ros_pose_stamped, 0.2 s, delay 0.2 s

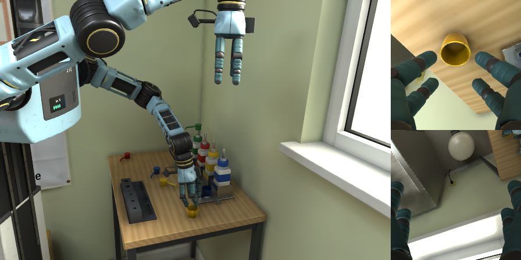R 577 -114 561, 0 0 -100, 0 100 0, 112, tips 19 -66 131, 19 66 131, -19 66 131, -19 -66 131. L 493 151 71, 22 -3 -97, 12 99 0, 41, tips 18 29 131, 19 -29 131, -19 -30 131, -19 29 131. Base. Camera 553 -787 642, -6 95 -31, 100 7 4
right_pose: {position: {x: 0.5766, y: -0.1143, z: 0.5612}, orientation: {x: 0.000, y: -1.000, z: 0.001, w: 0.001}}
right_gripper: {position: 0.1117}
right_thumb: {thumb_x: 0.0186, thumb_y: -0.0659, thumb_z: 0.1312}
right_index: {index_x: 0.0186, index_y: 0.0657, index_z: 0.1312}
right_middle: {middle_x: -0.0186, middle_y: 0.0657, middle_z: 0.1312}
right_ring: {ring_x: -0.0186, ring_y: -0.0657, ring_z: 0.1312}
left_pose: {position: {x: 0.4934, y: 0.1514, z: 0.0706}, orientation: {x: 0.061, y: 0.992, z: -0.006, w: 0.113}}
left_gripper: {position: 0.0412}
left_thumb: {thumb_x: 0.0182, thumb_y: 0.0287, thumb_z: 0.1311}
left_index: {index_x: 0.0186, index_y: -0.0287, index_z: 0.1308}
left_middle: {middle_x: -0.0186, middle_y: -0.0296, middle_z: 0.1314}
left_ring: {ring_x: -0.0186, ring_y: 0.0286, ring_z: 0.1308}
base: {forward: 0.0000, left: 0.0000, turn_left: 0.000}

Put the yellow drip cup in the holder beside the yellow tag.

right_pose: {position: {x: 0.5767, y: -0.1146, z: 0.5611}, orientation: {x: 0.000, y: -1.000, z: 0.001, w: 0.001}}
left_pose: {position: {x: 0.4922, y: 0.1499, z: 0.0334}, orientation: {x: 0.060, y: 0.992, z: -0.007, w: 0.113}}
left_gripper: {position: 0.0398}
left_thumb: {thumb_x: 0.0182, thumb_y: 0.0262, thumb_z: 0.1310}
left_index: {index_x: 0.0186, index_y: -0.0263, index_z: 0.1308}
left_middle: {middle_x: -0.0186, middle_y: -0.0265, middle_z: 0.1314}
left_ring: {ring_x: -0.0186, ring_y: 0.0262, ring_z: 0.1308}
base: {forward: -0.0001, left: -0.0002, turn_left: 0.000}
